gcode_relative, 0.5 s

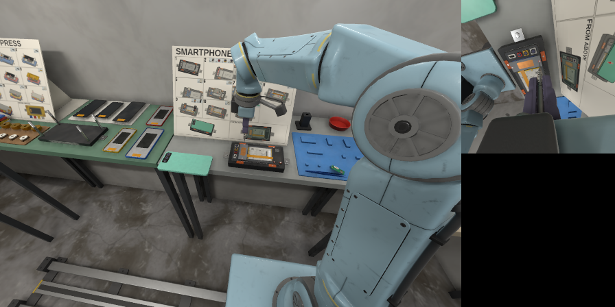R 445 210 102, 0 0 -100, 100 -3 0, 7. Base. Head 8 46. Camera 19 196 427, 69 10 -72, 14 -99 0

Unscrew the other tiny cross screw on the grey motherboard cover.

G91 G1 X1.2 Y2.7 Z-0.1 A0.4 B-0.4 C-53.8 S0.0
